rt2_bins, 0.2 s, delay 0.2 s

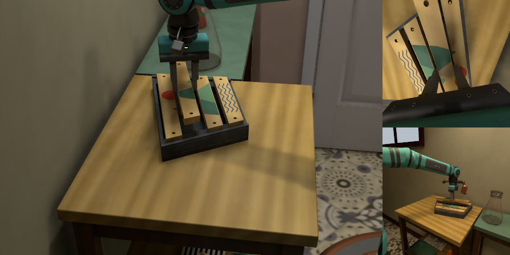R 623 69 97, 0 0 -100, 79 61 0, 35. Camera 24 991 679, 45 -71 -54, -85 -52 -2

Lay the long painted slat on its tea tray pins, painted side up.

0 128 128 126 128 128 128 255
